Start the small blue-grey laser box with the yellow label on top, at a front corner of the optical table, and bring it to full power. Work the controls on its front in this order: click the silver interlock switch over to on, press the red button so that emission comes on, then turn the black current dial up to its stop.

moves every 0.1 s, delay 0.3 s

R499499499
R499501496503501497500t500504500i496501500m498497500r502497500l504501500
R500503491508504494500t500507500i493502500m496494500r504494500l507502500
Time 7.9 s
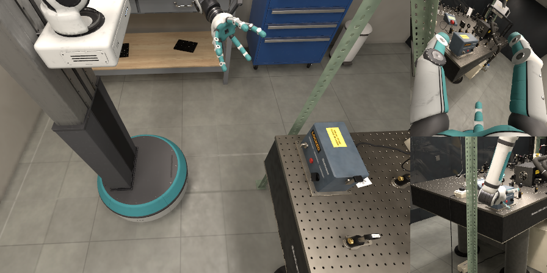C557 R531622416547520414415537462158t500410647i585472647m553573647r447573647l415472647e469516447

R501504487512506491500t500510500i491503500m494492500r506492500l509503500
R501505486514506489500t500510500i490503500m494492500r506492500l510503500
R500506485514507489500t500509500i490503500m494491500r506491500l510503500
R500506484514508489500t500506500i490504500m494491500r506491500l510504500
R500506484514508489500t500505500i490504500m494491500r506491500l510504500
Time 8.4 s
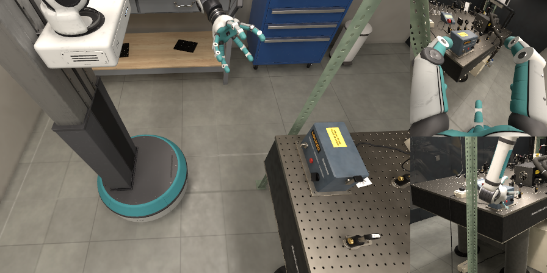C557 R532625412544528415419553475143t500421647i576475647m547564647r453564647l424475647e469514444

R500506485514508489500t500505500i490504500m493491500r507491500l510504500
R500506485514509490500t500507500i490503500m493491500r507491500l510503500
R500506485513509490500t500508500i489503500m493491500r507491500l511503500
R501506485513509489500t500508500i489503500m493491500r507491500l511503500
R501506485513509489500t500508500i489503500m493491500r507491500l511503500
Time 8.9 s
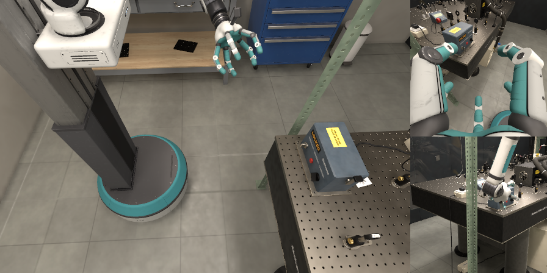C557 R533629404538542417430571504115t500430647i561481647m537551647r463551647l439481647e470510437

R501506486513509489500t500509500i489504500m493491500r507491500l511504500
R502505487513509489500t500509500i489504500m493490500r507490500l511504500
R502505487513510490500t500509500i489504500m493490500r507490500l511504500
R502505488513511490500t500509500i488504500m493490500r507490500l512504500
R502505488513511490500t500510500i488504500m493490500r507490500l512504500
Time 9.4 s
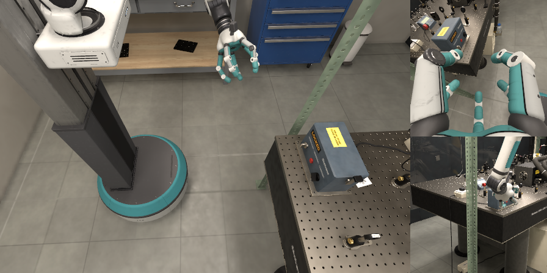C557 R534633397534554423450580534084t500444647i545485647m527538647r473538647l455485647e470508429

R502505488513510490500t500511500i488504500m493490500r507490500l512504500
R501505488513511491500t500512499i489504499m493490499r507490499l511504499
R501505488513512491500t500512499i494502499m496495499r504495499l506502499
R502505488512512491500t500511500i494502500m497495500r503495500l506502500
R501505489512512492500t500511500
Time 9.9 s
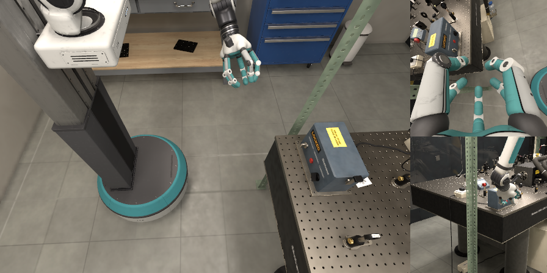C557 R535637391530566431475575561050t500459647i528491647m517524647r483524647l472491647e470505422

R501504489512512493500t500503500i498500499m499498499r501498499l502500499
R502504488512513493500t500508496i486504493m491488493r509488493l514504493
R502504489512514493500t500502500i499500500m499500500r501500500l501500500
R501504489512514493500t500503500m501502501r499502501
R501504489511514493500t500501502i506498503l494498503
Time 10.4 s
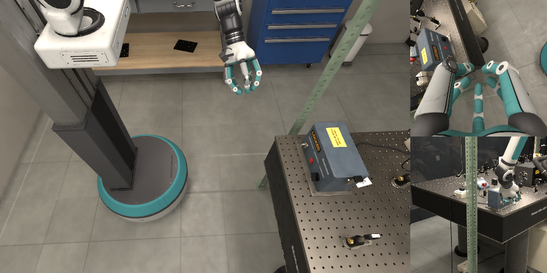C557 R536640385525577441502560580032t500472646i521493645m513517645r487517645l479493645e470504415

R501504489511514494500t500503499i496501498m498497498r502497498l504501498
R500503489511514495500t500510495i485505492m491487492r509487492l515505492
R501503488511514495500t500501500i500501500m500499500r500499500l500501500
R501503489511514495500t500498502i506498503m504505503r496505503l494498503
R501504489511514495500
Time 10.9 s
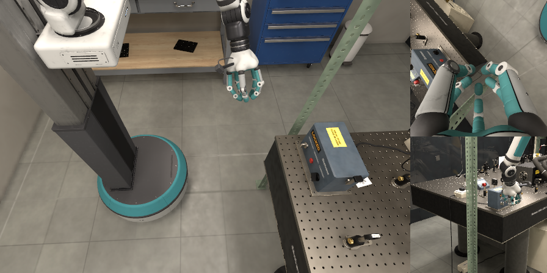C557 R537643380520586452532540586022t500478645i516494644m510514644r490514644l484494644e470503408

R501503490511515495500
R501503490510515496500
R501503489510515496500
R501503490510515496500
R502502490510514495500
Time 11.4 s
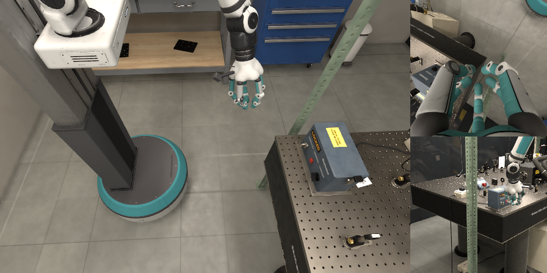C557 R539646375517592465558519579031t500476647i522493647m514519646r486519646l478493647e470504401

R502503490510514495500
R502503490510515496500
R502503491510515496500
R503502491511514496500
R503502491511514496500
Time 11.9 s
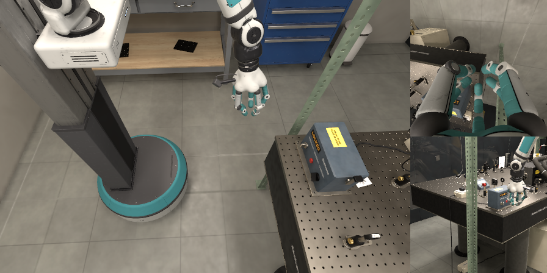C557 R540648370516596479579500561031t500476647i522493647m514519647r486519647l478493647e471505395

R503502491510515495500
R503502491510515495500
R503502492510514496500
R504502492510514496500
R504502492510514495500
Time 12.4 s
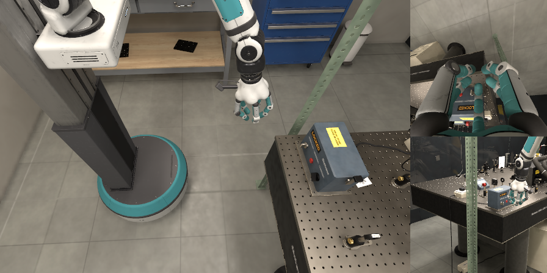C557 R542649365521598493592483535031t500476647i522493647m514519647r486519647l478493647e471507388

R504502492510514495500
R504502492510514495500
R505501492509514494500
R505501492509514494500
R505501492510514494500
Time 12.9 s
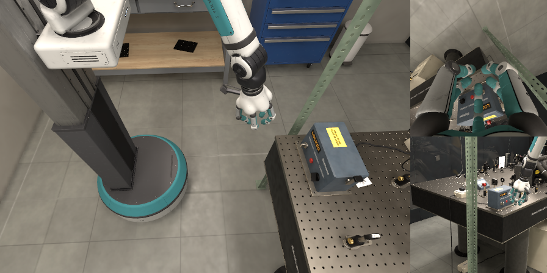C557 R546651361528596505596471505031t500476647i522493647m514519647r486519647l478493647e471509382

R505500491510515494500
R505500490509515494500
R505501490509514494500
R505501490509514494500
R505500489508514494500
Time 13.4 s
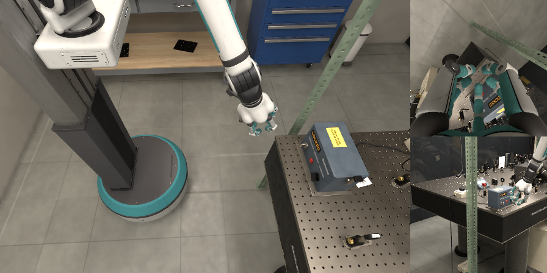C557 R549652357541590512589463473031t500476647i522493647m514519647r486519647l478493647e471512376

R504500489508514494500
R504500489508515494500
R504500488508515494500
R503501488508514494500
R502501488508514493500
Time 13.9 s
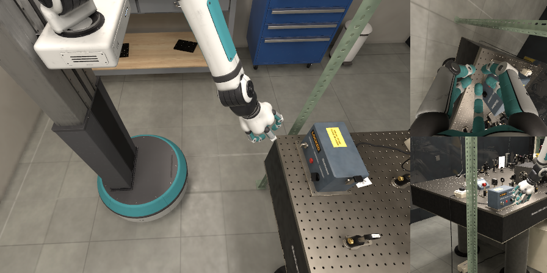C557 R553652351554583513573461444031t500476647i522493647m514519647r486519647l478493647e471515371

R502501488508513493500
R502500487508513494500
R503500487508513494500
R503500489507512494500
R502500490507511494500
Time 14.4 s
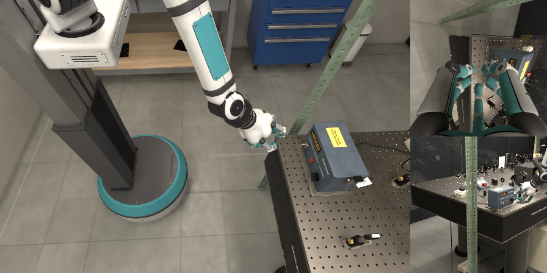C557 R555653343566575509551465421031t500476647i522493647m514519647r486519647l478493647e471518366

R502500490508511494500
R502499491507509494500
R502499493506507495500
R501499496504505497500
R501499498502503498500
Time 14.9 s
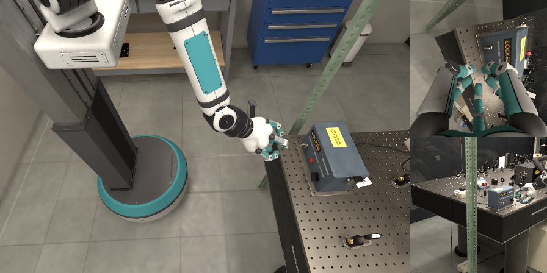C557 R557653337575566505530473408031t500476647i522493647m514519647r486519647l478493647e471522363

hold
hold
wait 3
R498497501
hold
hold
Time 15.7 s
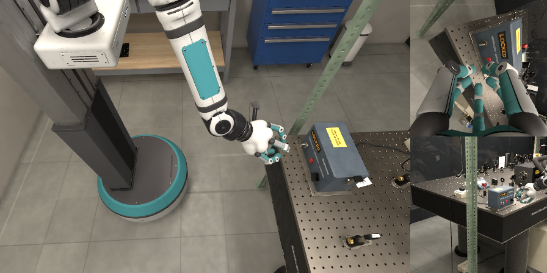C557 R558653336577563503524476406031t500476647i522493647m514519647r486519647l478493647e471523362

hold
R505504505497497496500
R511509510494495491500
R515512513492494489500
R518513514491494489500
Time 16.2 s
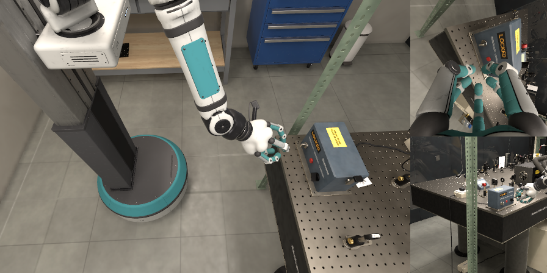C557 R559653337579561504525474407031t500476647i522493647m514519647r486519647l478493647e472524362

R520515514490494489500
R521515513491495489500
R522514512493496490500
R523512509494497493500
R521510506496498496500
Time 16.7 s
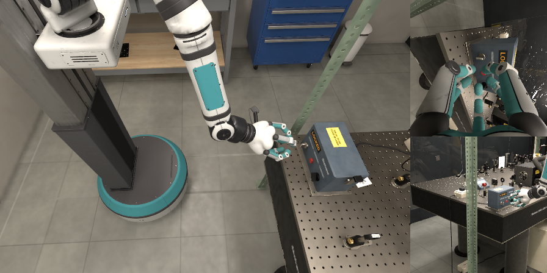C557 R570661344589545504528453416031t500476647i522493647m514519647r486519647l478493647e480539362

R517507503498499497500
R513505502
R509503502
R505501501
hold
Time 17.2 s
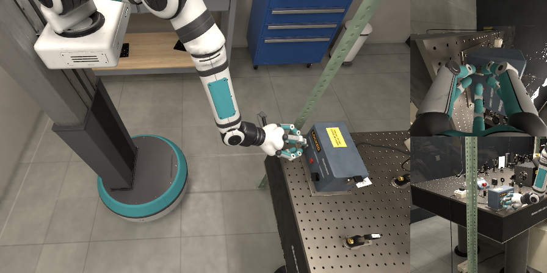C557 R581667347592538505526446420031t500476647i522493647m514519647r486519647l478493647e485551365

hold
hold
Rt500512500i493503500m500501500r505494500l499500500
hold
Ri493503500r505494500
Ri493502500r505494500
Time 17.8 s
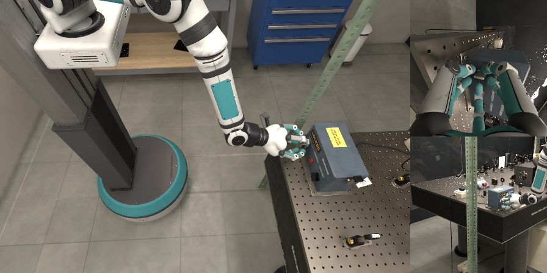C557 R583667347592538505526446420030t500478647i521493647m514519647r486518647l478493647e486552365

Rr504494500
hold
Ri498500499
Ri499500499
Rr501499499
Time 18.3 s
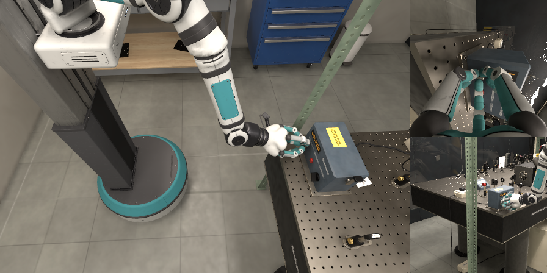C557 R583667347592538505526446420016t500488647i513496648m514520647r493509647l477493647e486552365

Rr501498499
Rr502498498
Rr502497498
R499499501502501500500
R499499501512505501500
R499499501524510501500
R499499500532514501500
R499499500537515502500i498501499r501497499
R499499500540516502500i497503499
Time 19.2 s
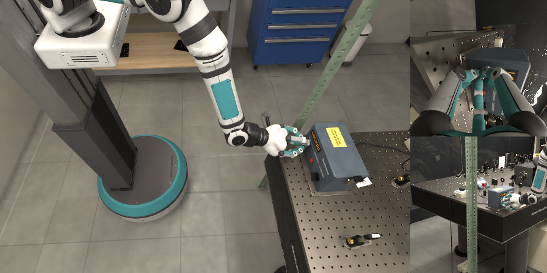C557 R583667347592538505522457412015t500488647i512496647m514520647r494508646l477493647e486552365

R499499500542517502500i496505498r499496499
R499499501542518502500i495506497r499495499
R499499500542518502500i494506496r498496499
R499499500541517502500i494506495
R499499501539516501500
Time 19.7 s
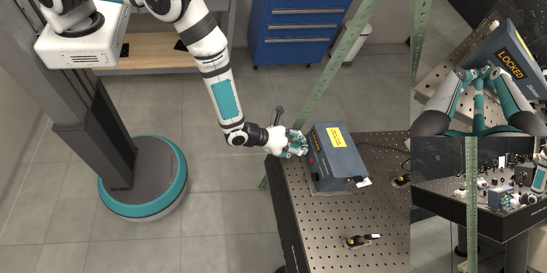C557 R583667347592538505493529405015t500488647i512496647m514520647r494508647l477493647e486552365

R499499501534514501500i500498500r502503500
R499500501529512502500i502495502r504505500
R499500501517507501500i502495502r506505499
R499500501506502500500r504503499
Ri499500500r499499500
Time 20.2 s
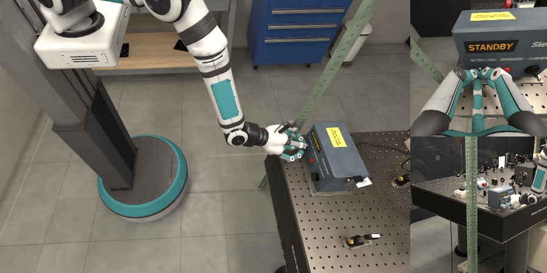C557 R583667347592538504469582453016t500488647i511496646m514520647r493508647l477493647e486551365

Ri499502499r497497500
Rt500496500i503501499m496494500r493502501l507502500
R498499500t500492500i506500499m498496500r493506500l504501500
R497499500t500491500i508499499m499498500r493508500l501500500
R496498500m501501500
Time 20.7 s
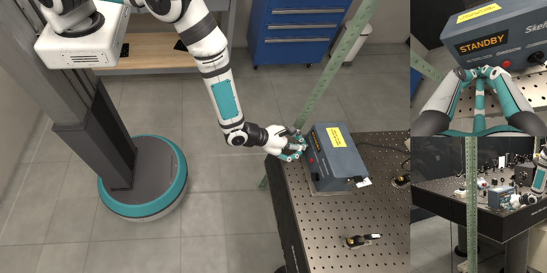C557 R583667347592538505466587463016t500487647i513494648m514520647r495510646l477493647e486552365

R494498499499500500500
R489496498497499501500
R485494496494497503500
R485494493489495505500
R488497491486494506500
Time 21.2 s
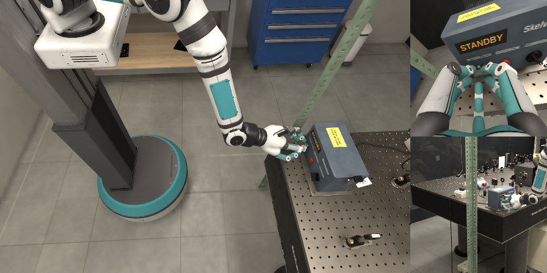C557 R581667346592538505466586462027t500478647i521493646m513517647r488517646l479493647e485550364

R492499490485493506500
R494500489485492507500
R496501489485491507500
R498501490486491507500
R501503489486491507500
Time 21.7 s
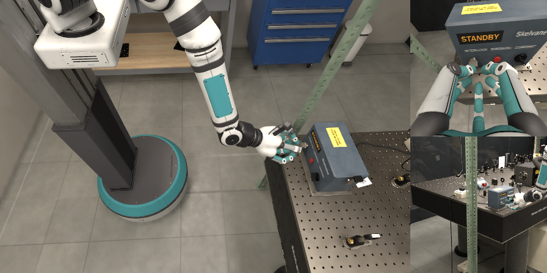C557 R575666342587548504464571440028t500478647i521493646m513518647r488518646l479493647e482543362

R503503488486491507500
R507504489488492506500
R512505490490492505500
R514504494494495503500
R513500497497498501500
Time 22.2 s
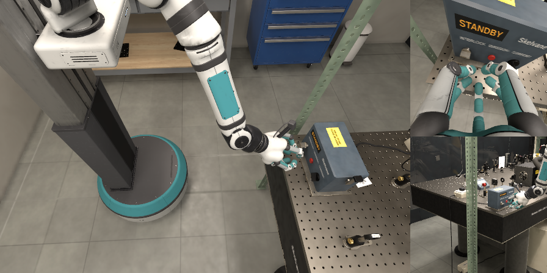C557 R575668335580561504468547417028t500478647i521493646m513518647r487518646l479493647e481543361

R510499500
R507498501
R505499501
R504499501
R502499501
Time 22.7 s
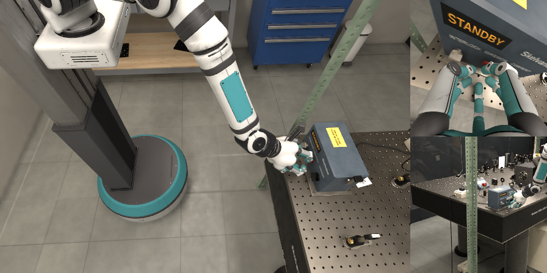C557 R582670333577564504472539412028t500478647i521493646m513518647r487518646l479493647e483548362

Ri502500502
hold
R500499501i503499502
R499499501t500499500i505498502m501501500r499501500l499500500
R494499500t500498500i507497502r499502500
R489499500499500500500i507497502
R488496498495496499500i506497502l499500500
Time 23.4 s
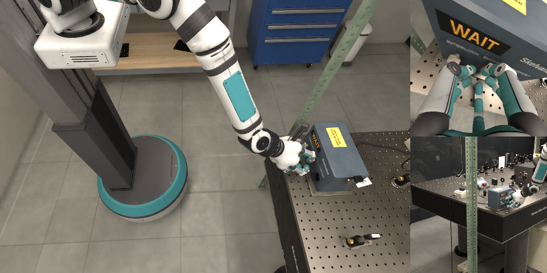C557 R584670333577564504472539412028t500478647i518494646m513518647r487518646l479493647e483548362

R488493497491492498500i501500500m500501500
R491493495488490498500i498501499
R493495495486489498500
R496496496486489497500
R496496496487489497500
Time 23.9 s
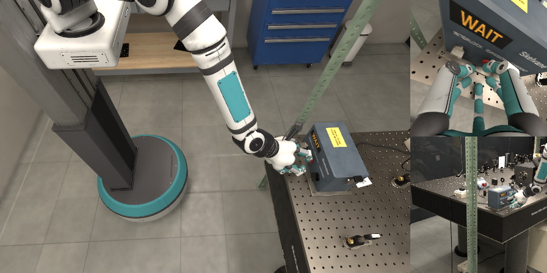C557 R579669332578563504480531407031t500476647i525492648m514519647r487519646l478493647e481545360

R496497496486489497500
R497497495486490497500
R497497496486490497500
R497497496486490497500
R497497496486490497500
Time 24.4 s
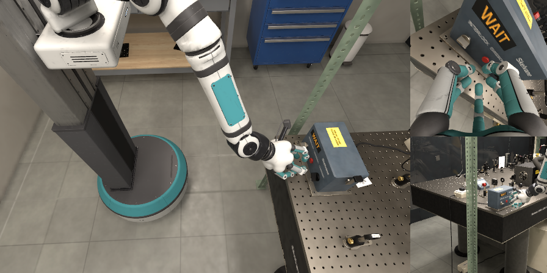C557 R577667329580560504502505400032t500476647i523493647m514519647r487519646l478493647e480545358

R498497496486490497500
R498497496486490497500
R498497496485490497500
R498497495485490497500
R498498495486491497500
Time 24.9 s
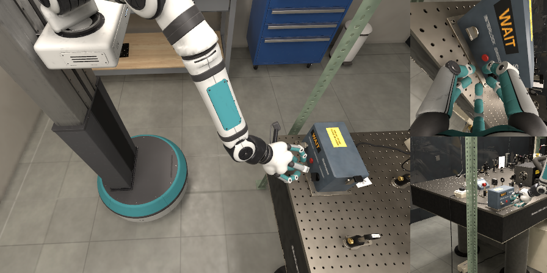C557 R576666326583556504520477405032t500476647i523493647m514519647r486519646l478493647e479546356

R499498496486491496500
R500497496485491496500
R499497496485491497500
R499498496485491497500
R499498496485491496500
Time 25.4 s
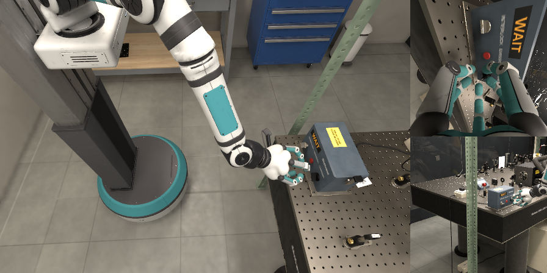C557 R576665323585552504534451420032t500476647i523493647m514519647r487519646l478493647e478547355

R500499496485492496500
R500499496485492496500
R501498496485492496500
R501498496484492496500
R502499497484492496500
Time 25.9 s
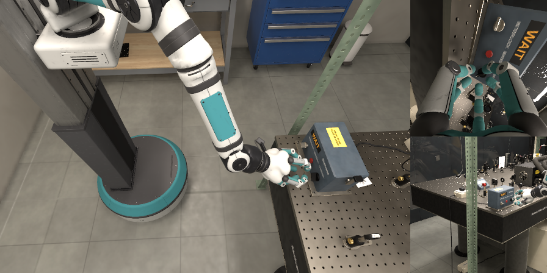C557 R576665321588548504542428444032t500476647i523493647m514519647r487519646l478493647e477550353

R503500497485493496500
R505501496485493496500
R509503497487494496500
R512504498489495496500
R512503500493497497500
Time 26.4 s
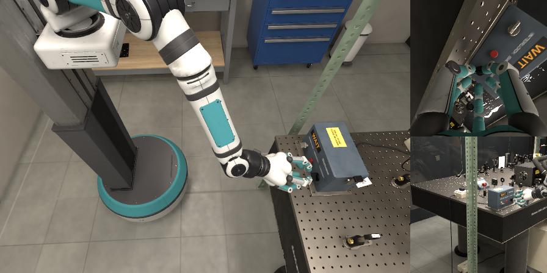C557 R578665318590542504542413475032t500476647i523493647m514519647r487519646l478493647e477554352

R510503502498499498500
R505501502
hold
R499498500
hold
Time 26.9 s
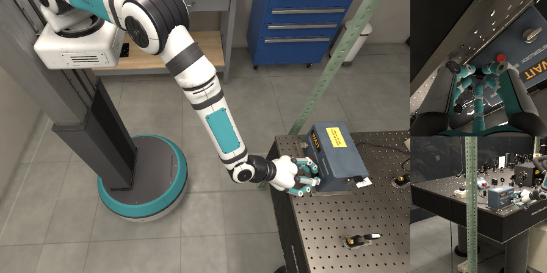C557 R584667318592538505538408489032t500476647i523493647m514519647r486519646l478493647e479562352

hold
hold
hold
hold
hold
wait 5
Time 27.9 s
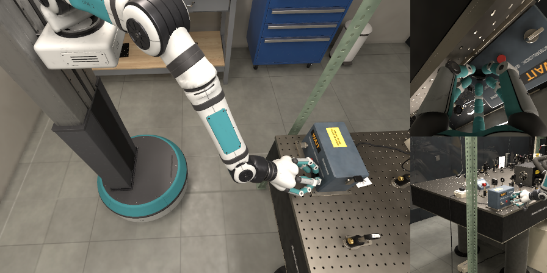C557 R585667317592538505538408489032t500476647i523493647m514519647r486519646l478493647e479562352

Rt500506500i494502500m501500500r503495500l499500500
Rt500512499i492502500r504493500
Rt500511500r504493500
Ri492502500r504494500
Rr505494500
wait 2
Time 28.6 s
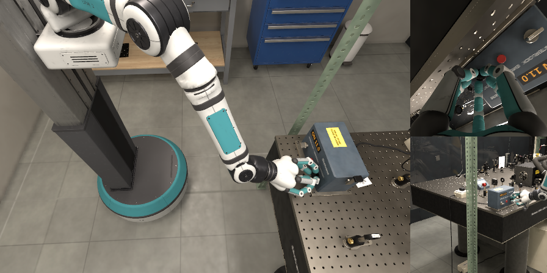C557 R585667317592538505538408489019t500487647i515495647m515519647r490513647l477493647e479562352

Rt500500499i499501499
hold
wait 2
R499499501513506501500
R499499501526511501500i498501500
R499498501533514501500i497501499
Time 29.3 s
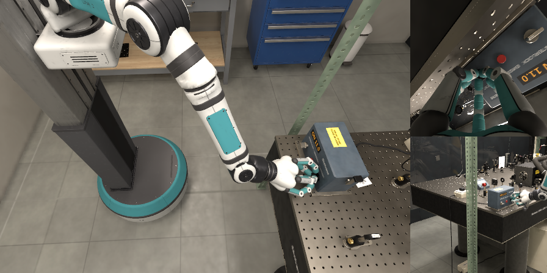C557 R585667317592538505538408489015t500488646i513496647m515519647r494508647l477493647e479562352

R499498500537516502500i496502498r500499499
R499498500541517502500i495503498r499498499
R499498500543517501500i495504497
R499499500545518501500i495505497r499497499
R499499501546519502500i496505496r500498499
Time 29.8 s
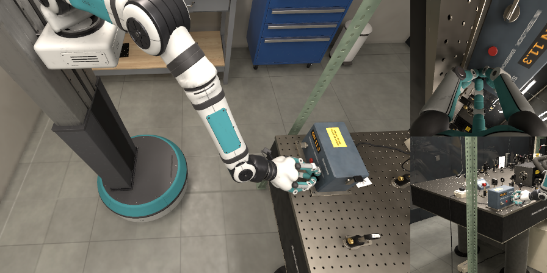C557 R585667317592539504532431434016t500487646i512495647m515519647r494509647l477493647e479561352

R499499501546519503500r502498499
R499499501546519502500r503499499
R499499500546519502500i498502498r505500499
R499499500545518502500i498500499r505500499
R499499500542517502500
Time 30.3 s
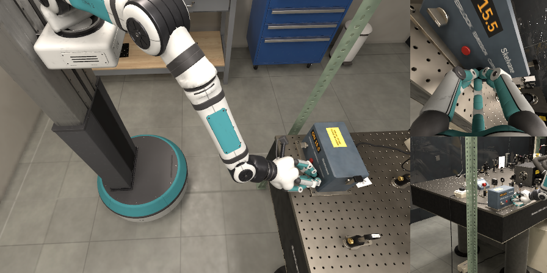C557 R585667317592538505501509400016t500488646i511498646m515519647r493508647l477493647e479561352

R499499501539516502500
R499499501535515502500
R499499501530513501500
R499499501518508501500
hold
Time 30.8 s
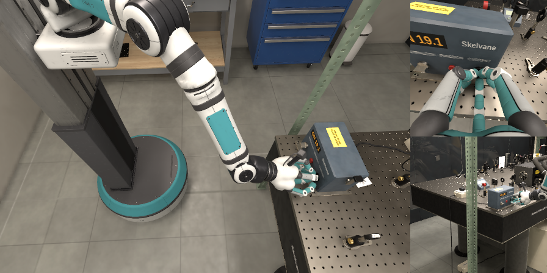C557 R585667317592538505472576442016t500487646i511496646m515519647r496509647l477493647e479561352

Rt500501500i501503501r496497500
Ri501504501r493495499
Ri501503501r495496499
R499499501t500501500i500501500r501500500
R498499501t500500499i500500499
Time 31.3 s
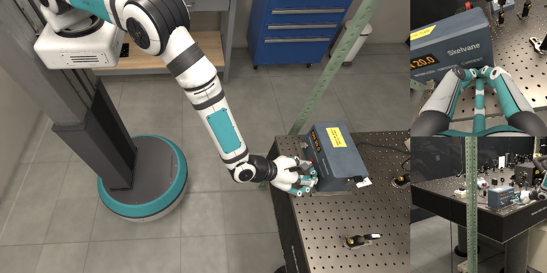C557 R584667317592538504466587463016t500486647i511494647m515519647r495509647l477493647e479561352

R496499500t500499499i500500499m501501500r503502500l499500500
R493498500i500500499r502503500l498499500
R487493500499499500500t500498500i501500499m501502500r501503500
R481487500498499501500t500495500i506499500m502503500r497505500l497499500
R474480500494498504500t500492500i509498500m503505500r492509500l494498500
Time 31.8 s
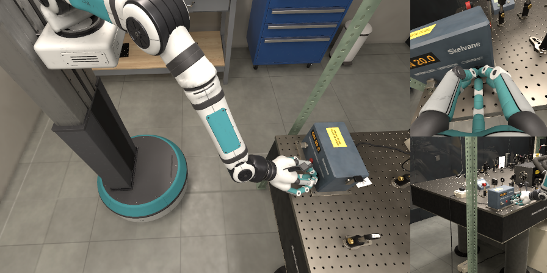C557 R583667317592538504466586463017t500485647i512494647m515520647r494509647l476493647e478560352

R470475501491496507500t500489500i512498501m505507500r490511500l492497500
R470473501490494509500t500489500i513497500m506509500r490512500l490496500
R473473502489493509500t500490500i511497500m505508500r492509500l491497500
R476475501489493509500t500494500m503505500l495498500
R479477501489494509500m501501500l499500500
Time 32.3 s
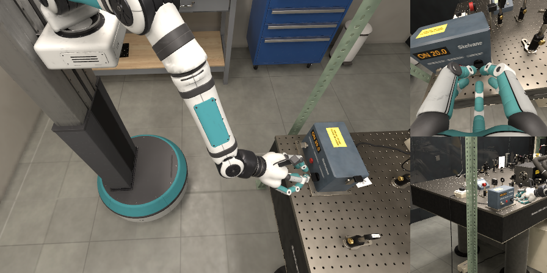C557 R571658317589545504462579453036t500476647i521492647m519525647r488519647l470490647e473542351

R483480501491494508500m499499500
R487484501493495507500m499498500l502501500
R493491501496497504500m498498500l503501500
Rm498497500l503501500
Rl503501500
